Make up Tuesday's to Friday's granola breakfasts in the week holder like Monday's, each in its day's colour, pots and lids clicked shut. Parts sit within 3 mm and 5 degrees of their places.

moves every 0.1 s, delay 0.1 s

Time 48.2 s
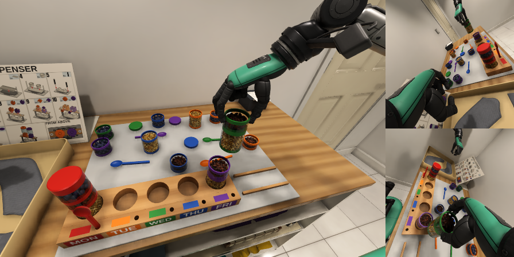C539 R524549319500600500401501516048t515515624i525578625m506579625r490543556l478542551e614528280 L380556310520597514420524445010t518471606i518435608m506457574r490460566l479461560e374544219 E486531

R447501478500495500500
R448504478500496500500
R448508478500496501500e469490527
R450514479500496501500e468491525
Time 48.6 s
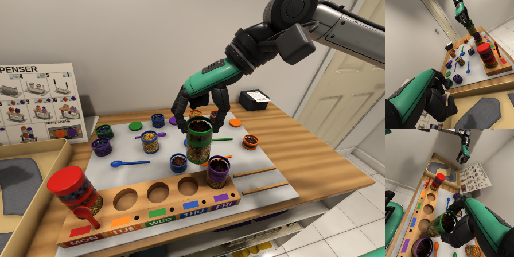C539 R505550312501600500401501510048t515515624i525578625m506579625r490543556l478542551e605524289 L380556310520597514420524445010t518471606i518435608m506457574r490460566l479461560e374544219 E486531

R455524481500496501500e469495522
R462532484500496501500e472499519
R474537489e480506513
R485534494501499501500
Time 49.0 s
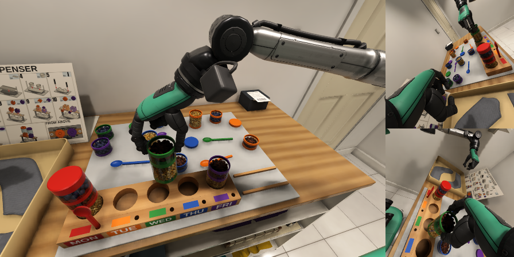C539 R484561303501600499400501504048t515515624i525578625m506579625r490543556l478542551e591522300 L381556310520597514420524445010t518471606i518435608m506457574r490460566l479461560e375544219 E486531

R494527498
R499518499
R500508500500500500500
hold
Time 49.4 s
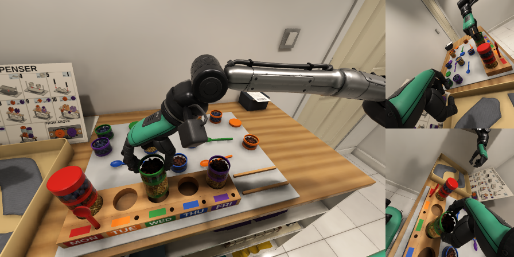C539 R481571302500600500400500503048t515515624i525578625m506579625r490543556l478542551e589525301 L380556310520597514420524445010t518471606i518435608m506457574r490460566l479461560e374544219 E486531

R500500500
hold
R501500500
R501505503499500501500
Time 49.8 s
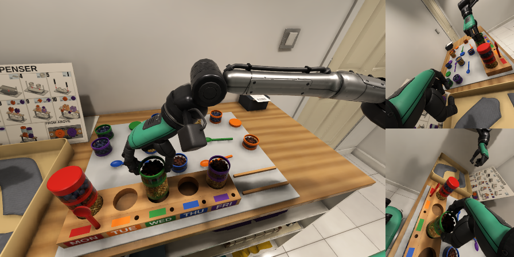C539 R482571303500600500400500503048t515515624i525578625m506579625r490543556l478542551e589525301 L380556310520597514420524445010t518471606i518435608m506457574r490460566l479461560e374544219 E486531

R501510504498500501500
R501513504498500501500
R500511502
R500509500
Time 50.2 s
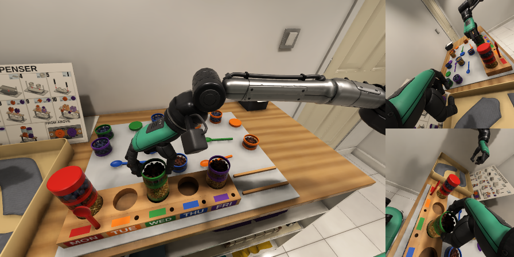C539 R482576304499600498400499503048t515515624i525578625m506579625r490543556l478542551e590528301 L380556310520597514420524445010t518471606i518435608m506457574r490460566l479461560e374544219 E486531

R500507499
hold
hold
hold
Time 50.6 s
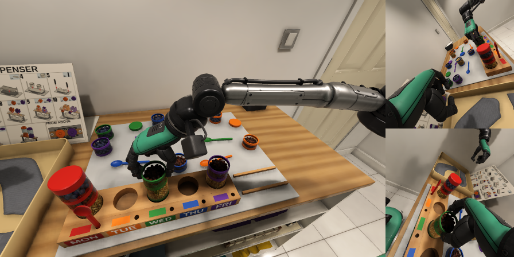C539 R481577304499600498400499503048t515515624i525578625m506579625r490543556l478542551e590529302 L380556310520597514420524445010t518471606i518435608m506457574r490460566l479461560e374544219 E486531

R500500502
R500497501
R500496500
hold
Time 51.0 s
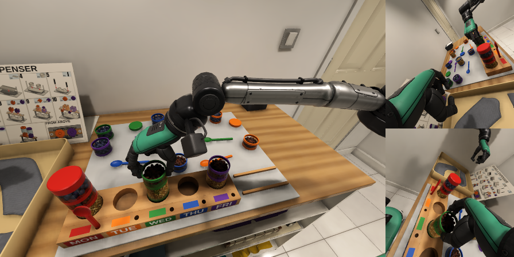C539 R482576304499600498400499503048t515515624i525578625m506579625r490543556l478542551e590528301 L381556310520597514420524445010t518471606i518435608m506457574r490460566l479461560e374544219 E486531

hold
hold
hold
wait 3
R501500500
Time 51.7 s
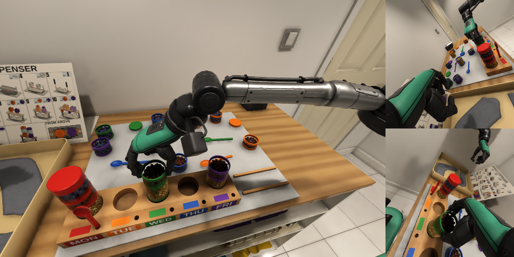C539 R482576304499600498400499503048t515515624i525578625m506579625r490543556l478542551e590528301 L381556310520597514420524445010t518471606i518435608m506457574r490460566l479461560e374544219 E486531

R501502500
R500504500
R500504500
R500503500
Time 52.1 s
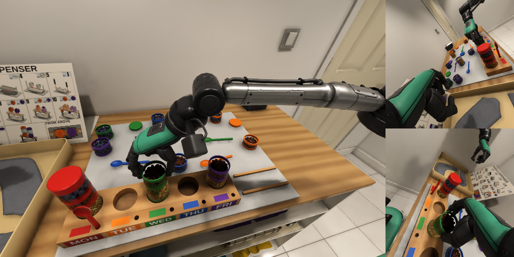C539 R482577304499600498400499503048t515515624i525578625m506579625r490543556l478542551e590529301 L380556310520597514420524445010t518471606i518435608m506457574r490460566l479461560e374544219 E486531

R500502500
hold
hold
hold
R500504499
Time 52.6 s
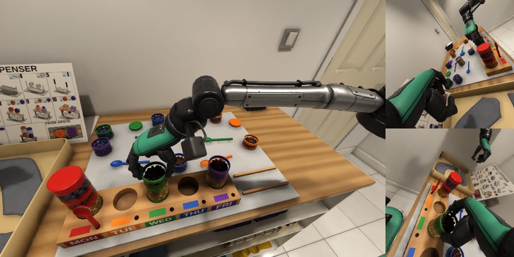C539 R482578304499600498400499503048t515515624i525578625m506579625r490543556l478542551e590529301 L380556310520597514420524445010t518471606i518435608m506457574r490460566l479461560e374544219 E486531

R500509499
R500511499
R500510500e500500500
R501506500
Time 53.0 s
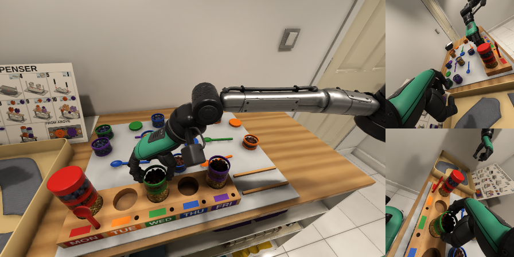C539 R482581304499600498400499503048t515515624i525578625m506579625r490543556l478542551e590530301 L380556310520597514420524445010t518471606i518435608m506457574r490460566l479461560e374544219 E486531

hold
hold
hold
Rt503541487i497478496m500480494
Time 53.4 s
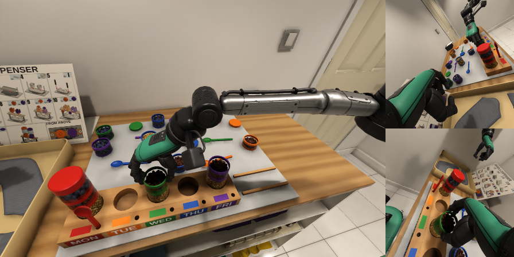C539 R482583304499600498400499503048t515515624i525578625m506579625r490543556l478542551e590530302 L380557310520597514420524445010t518471606i518435608m506457574r490460566l479461560e374545219 E486531

R500502501500501500500t501515498i499493499m500493499
R500502500500502500500t500499500i500501500m500501500
Rt500499500i500501500m500501500
R501502501500502500500t500499500i500502500m500501500
R501499501t500499500i500502500m500502500
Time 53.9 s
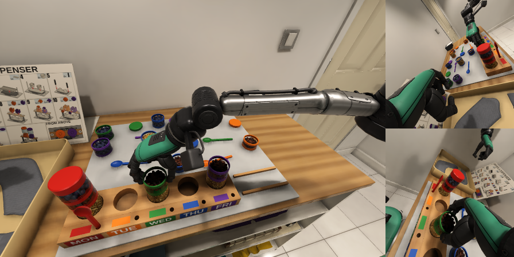C539 R481583304499600498400499505053t515513624i525581626m506581625r490543556l478542551e590530302 L380557310520597514420524445010t518471606i518435608m506457574r490460566l479461560e374545219 E486531

R501490500t500495500i500505500m500505500r500499501l500499501
R502481501t500490500i499510500m500511500r500500503l500498504
R514476509t500492500i499509500r500499504l500499503
R528476519t500496500i499504500m500504500r500497505l501498503
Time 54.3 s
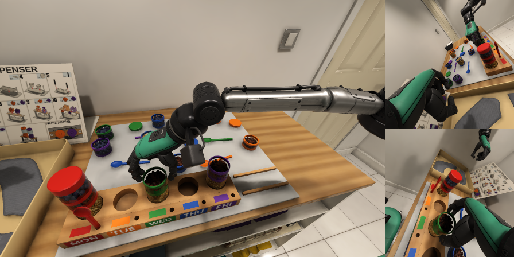C539 R482578304499600498400499506068t515506624i524589626m506589625r490543558l478540554e592529300 L380557310520597514420524445010t518471606i518435608m506457574r490460566l479461560e374545219 E486531

R541483528t501500500i500499500m500499500r500498506l501499504
R547492532t500501500i500497500m500497500l501499504
R549499533500499499500t500501500e530505476
R548502533501499499500r500500502l500500502
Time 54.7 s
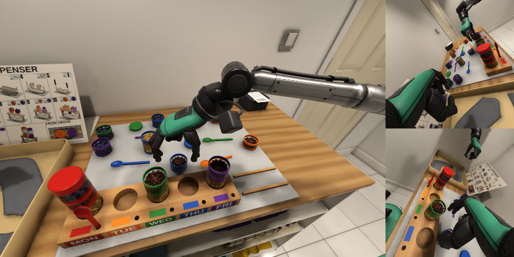C539 R499572315498600498400498506070t515504624i524589626m506589625r490541564l479539558e605531291 L380557310520597514420524445010t518471606i518435608m506457574r490460566l479461560e374545219 E486531

R548503533
R548503533
R548504533
R548504533
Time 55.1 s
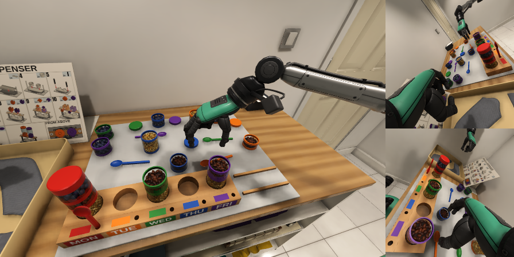C539 R519573328499600499400499505069t515505624i524589626m506589625r490540566l478539560e612534283 L381556310520597514420524445010t518471606i518435608m506457574r490460566l479461560e374544219 E486531

R548505533501499499500
R548505533
R548507533e503499496
R548508533
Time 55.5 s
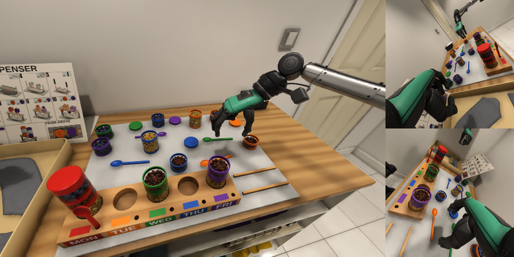C539 R537575340499600499400499504069t515505624i524589626m506589625r490540566l478539560e615535280 L380556310520597514420524445010t518471606i518435608m506457574r490460566l479461560e374544219 E486531

R547512532
R544518529
R535523524501499499500
R525525518
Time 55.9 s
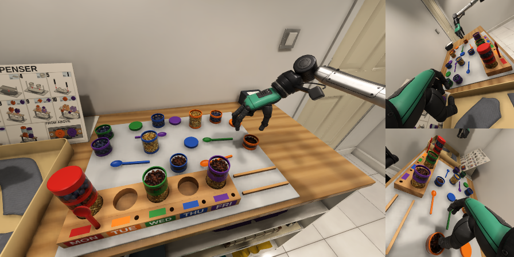C539 R558581354499600499400499504069t515505624i524588626m506589625r490540566l478539560e614537281 L380556310520597514420524445010t518471606i518435608m506457574r490460566l479461560e374544219 E486531

R514522510
R506516504
R502509501
hold
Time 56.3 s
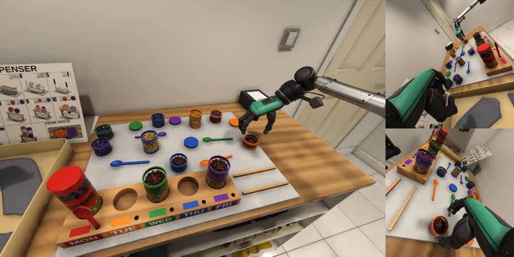C539 R563589358499600500400499503069t515505624i524588626m506589625r490540566l478539560e613538282 L380556310520597514420524445010t518471606i518435608m506457574r490460566l479461560e374544219 E486531

hold
R499499499
hold
R500500499
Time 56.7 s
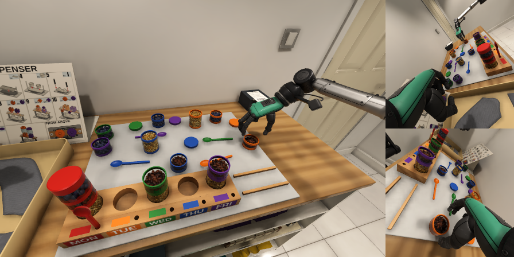C539 R563590358500600500400500503069t515505624i524588626m506589625r490540566l478539560e613538282 L380556310520597514420524445010t518471606i518435608m506457574r490460566l479461560e374544219 E486531

R500506499
R499512498
R499518497
R499520498
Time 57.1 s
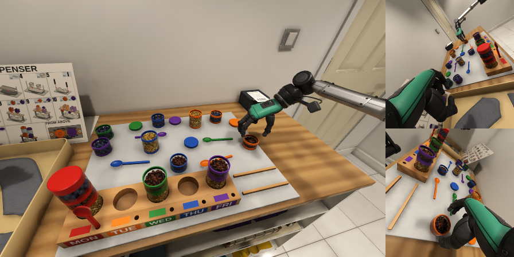C539 R563593357500600500400500503069t515505624i524588626m506589625r490540566l478539560e613539282 L380556310520597514420524445010t518471606i518435608m506457574r490460566l479461560e374544219 E486531

R499518499
R500512499
R500506499
hold
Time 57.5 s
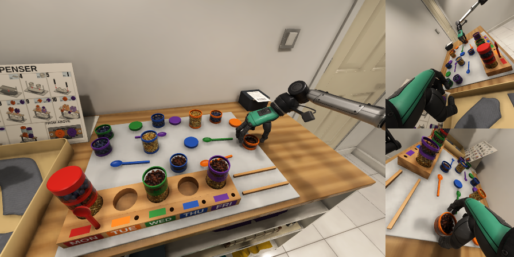C539 R563600357500600500400500503069t515505624i524588626m506589625r490540566l478539560e613541282 L381556310520597514420524445010t518471606i518435608m506457574r490460566l479461560e374544219 E486531

hold
hold
R500499500500501500500t500506500i500495500m501494500
Rt500512500i500490500m501489500
R500500500500502500500t500512500i500489500m500488500
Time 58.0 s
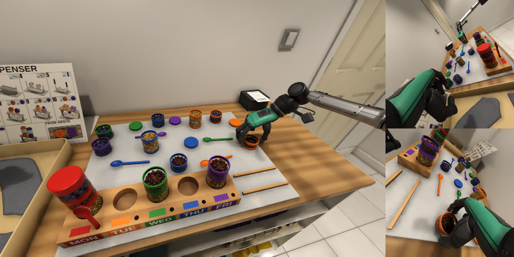C539 R563600357500600500400500504063t515507624i524586626m506585625r490540566l478539560e613541282 L380556310520597514420524445010t518471606i518435608m506457574r490460566l479461560e374544219 E486531

R500500500t500511500i500488500m500488500
R500500500500502500500t500499500i499500500m500499500
R500499500t501520497i499492499m500491497r500500499l500501499
R499492501t504541489i498483496m499483494r500500497l501500497e500495500
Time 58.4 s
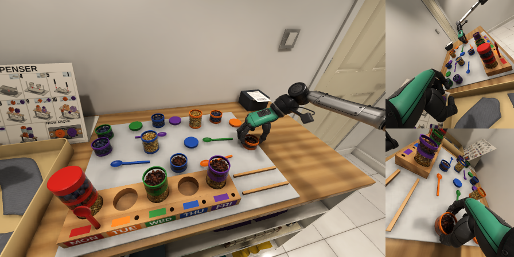C539 R563600357500600500400500506052t515512625i524579626m507579626r490540566l478539559e613541281 L380556310520597514420524445010t518471606i518435608m506457574r490460566l479461560e374544219 E486531

R496484503500501500500t505553479i498475493m499475490e499493501
R485478509500504500500t505551480m499475491r500500497l501501497
R473477515500508500500t505553479i497472493m499472490r500500497l501501497
R464476520500513500500
